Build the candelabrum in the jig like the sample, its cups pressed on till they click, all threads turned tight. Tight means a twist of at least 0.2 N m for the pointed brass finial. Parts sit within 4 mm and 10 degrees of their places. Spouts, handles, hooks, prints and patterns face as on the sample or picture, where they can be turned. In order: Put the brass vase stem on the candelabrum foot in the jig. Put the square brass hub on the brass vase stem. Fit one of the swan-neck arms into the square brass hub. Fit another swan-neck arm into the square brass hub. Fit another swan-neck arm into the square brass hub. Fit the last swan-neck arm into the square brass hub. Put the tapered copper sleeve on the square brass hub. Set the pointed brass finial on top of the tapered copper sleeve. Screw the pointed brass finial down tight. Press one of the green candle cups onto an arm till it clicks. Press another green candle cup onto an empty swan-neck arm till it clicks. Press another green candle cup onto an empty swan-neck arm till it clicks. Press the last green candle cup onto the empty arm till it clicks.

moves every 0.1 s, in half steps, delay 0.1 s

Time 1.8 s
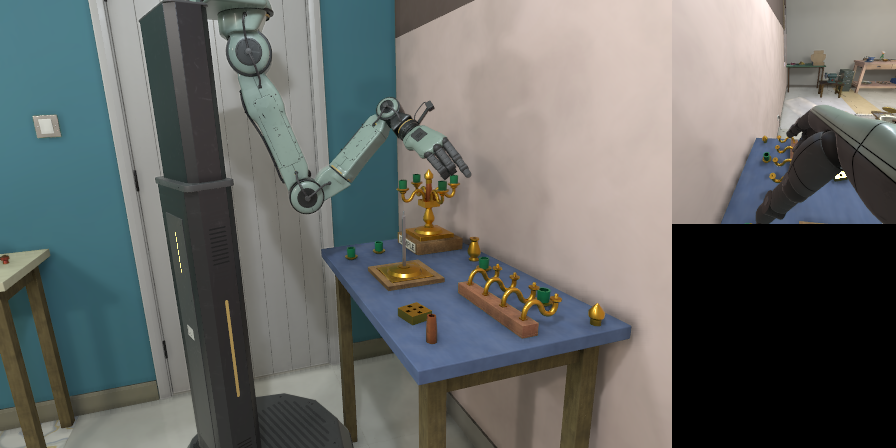C514 R580539529560580496504492400085t519487647i520625648m507557609r485553610e476553552

hold
Rm500500496r500499493
Rr500501495
Rr500501496 B500500501
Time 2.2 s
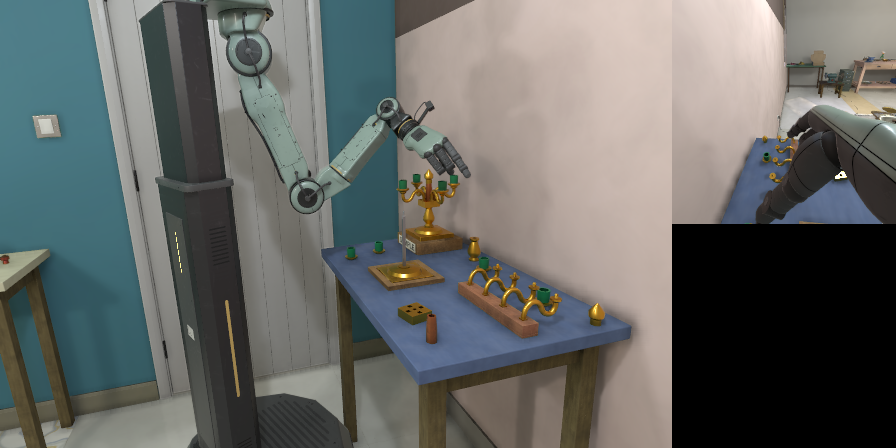C514 R580539529560580496504492400082t520487647i519625648m508552590r487547583e476553552

B500500505
B499500512
B498500520
B497500526
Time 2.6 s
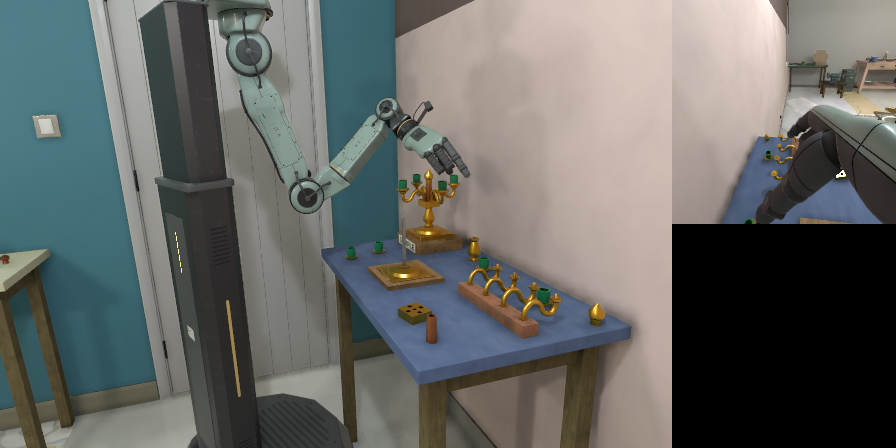C514 R580539533560580498506493400083t520487647i519625648m508553589r487548580e475553553

R500500503500498500500 B497500532
R500500503 B497500538
B496500544
B496500549
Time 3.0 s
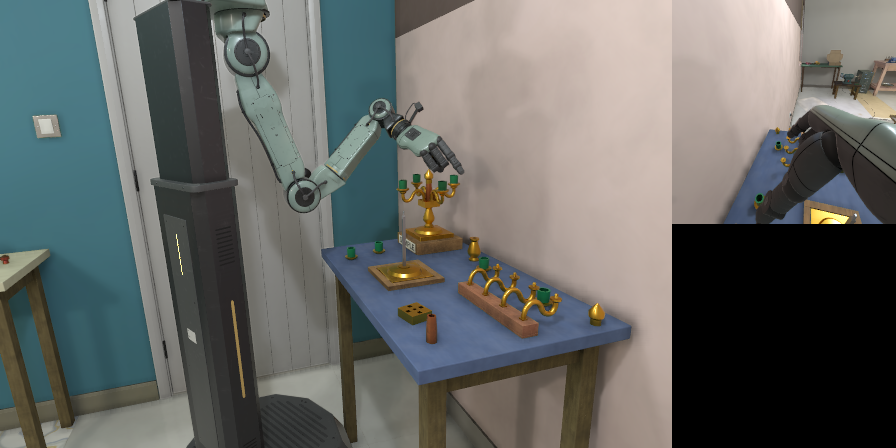C514 R578539548560580505518493402083t520487647i519625648m508553589r487548580e472553556

R499498501 B495500554
B495500557
B494500560
B494500563
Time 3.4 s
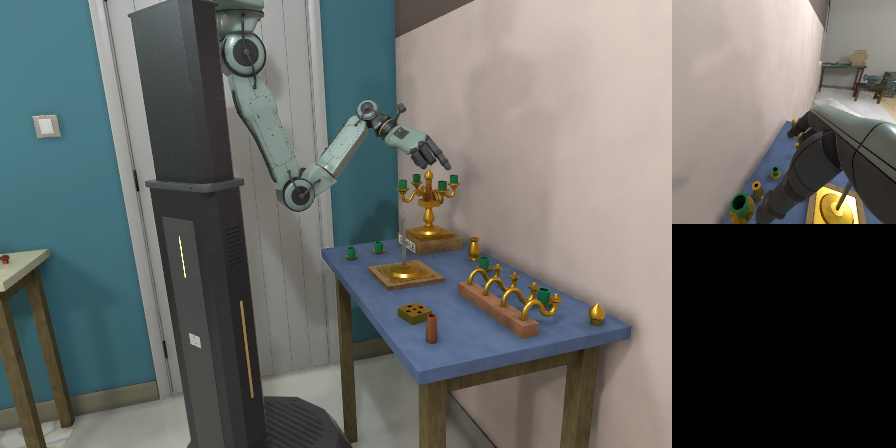C514 R572539572558580515534492406083t520487647i519625648m508553589r487548580e467553562

B494500566
B494500567
B494500567
B494500567
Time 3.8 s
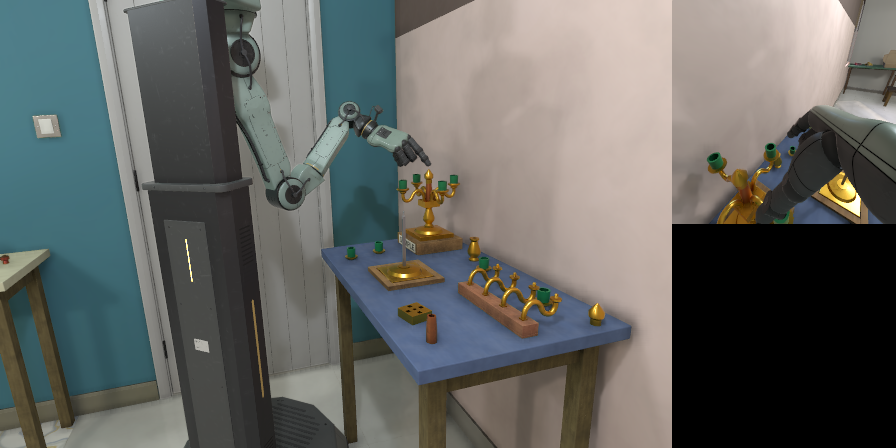C514 R560539598554580526552492415083t520487647i519625648m508553589r487548580e459553567

B494500566
B494500564
B495500561
B495500558
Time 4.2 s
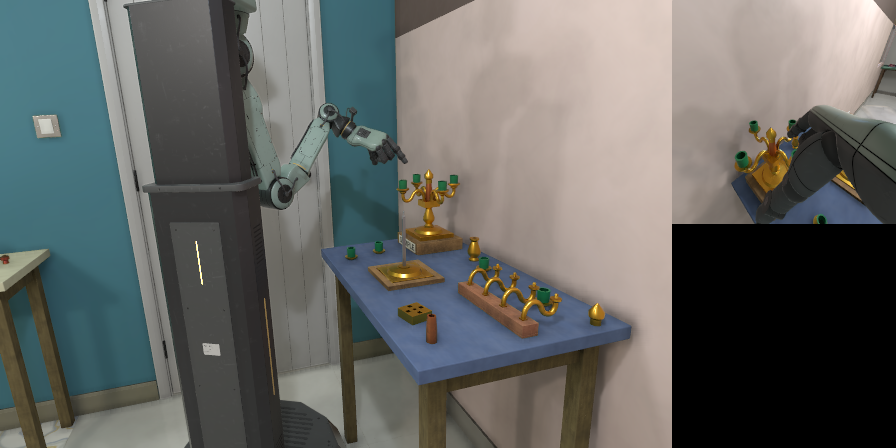C514 R543539622548580537568492427083t520487647i519625648m508553589r487548580e450553570

B495500555
B495500551
B496500545
B496500539
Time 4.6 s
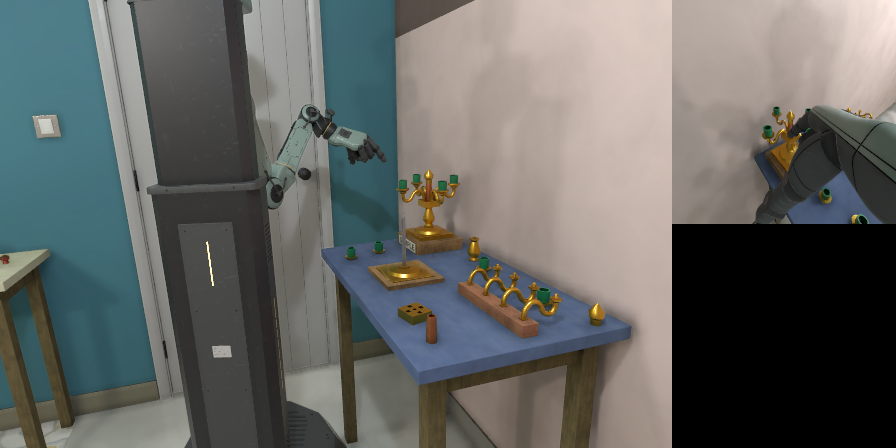C514 R524539639540580545580492441083t520487647i519625648m508553589r487548580e440553572

B497500534
B497500528
R501500499 B498500521
B499500514
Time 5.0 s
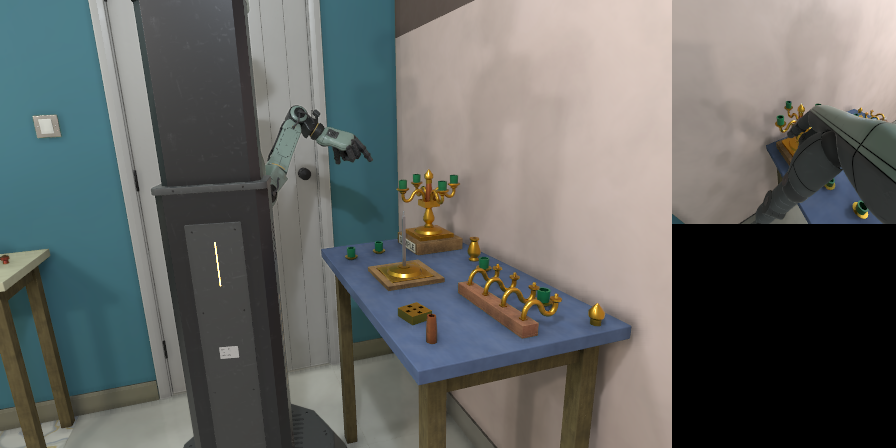C514 R513539646536580548585492448083t520487647i519625648m508553589r487548580e436553572

R501500499 B499500508
B497500502
B490500499
B480500499
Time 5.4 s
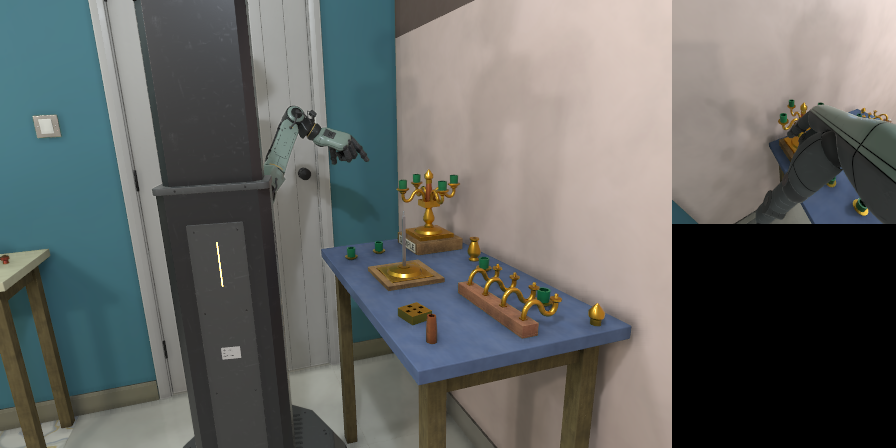C514 R512539647536580549586492450083t520487647i519625648m508553589r487548580e436553571

B469500500
B459500501
B452500501
B448500501
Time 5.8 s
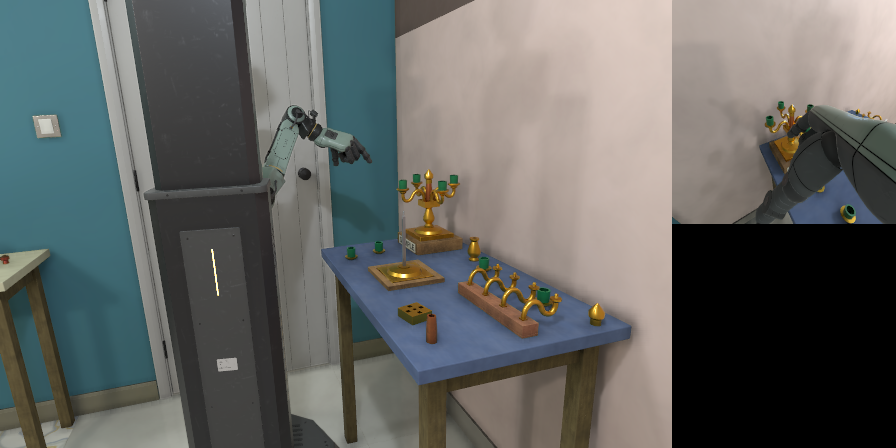C514 R513539631536580548586492449083t520487647i519625648m508553589r487548580e437553559

B445500501
B443500501
B444500500
B447500500
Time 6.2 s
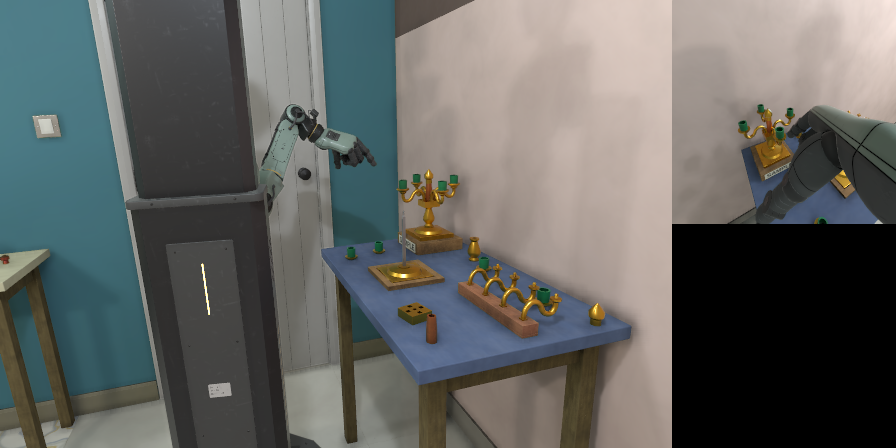C514 R515539607536580549586492449083t520487647i519625648m508553589r487548580e439553535

B452500500
B459500500
B469500499
B479500499
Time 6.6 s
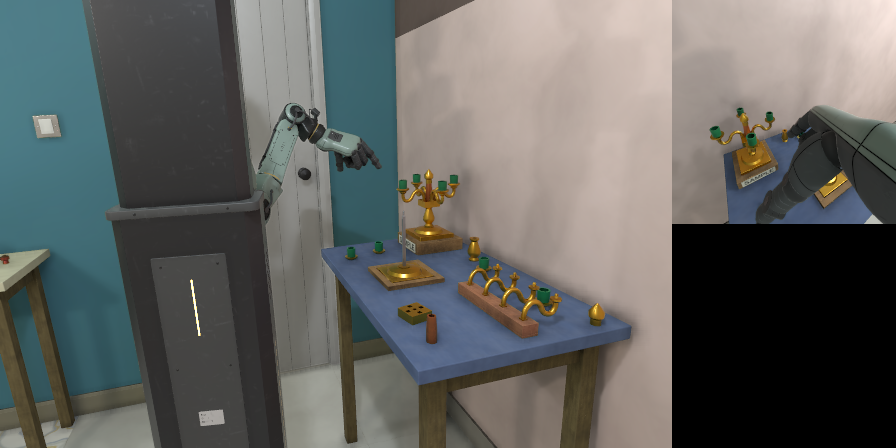C514 R517539586536580549586493449083t520487647i519625648m508553589r487548580e440553513

B490500500
B497500498
B500500492
B501500484
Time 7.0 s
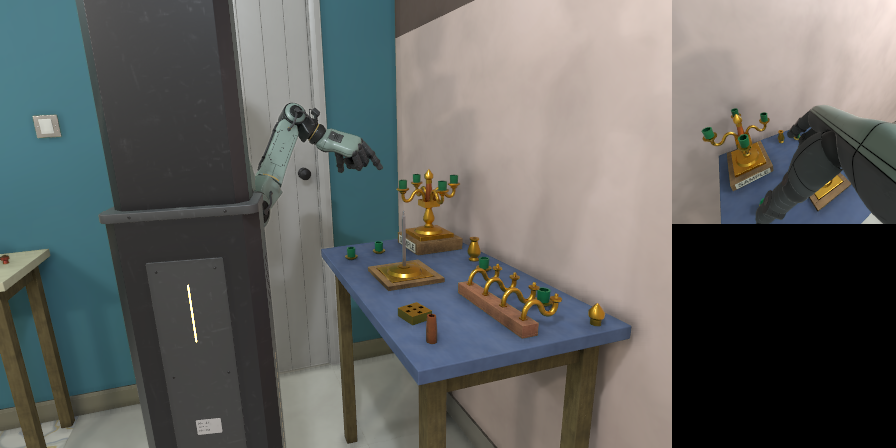C514 R517539582536580549586493449083t520487647i519625648m508553589r487548580e441553507

B500500477
R502500496 B500500471
R503500497 B500500466
R501500499500502500500 B500500460
